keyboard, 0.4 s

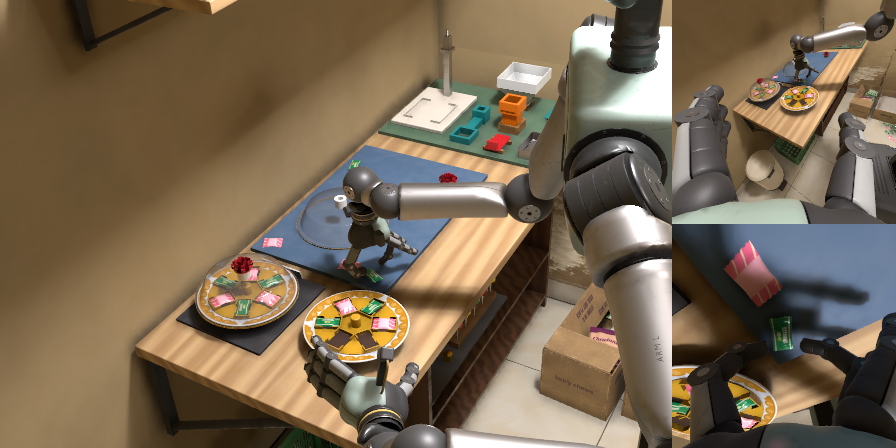R -14 1193 1525, 5 100 3, 84 -6 54, 33, tips 0 -26 129, 23 102 129, 0 25 131, -23 101 131. L -32 879 900, -13 22 97, 95 32 5, 126, tips 0 76 145, 23 -74 147, 0 -74 147, -23 -74 147. Camera 1230, -5 57 82, 100 8 0

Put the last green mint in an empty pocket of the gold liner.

R> a1 f15 w1
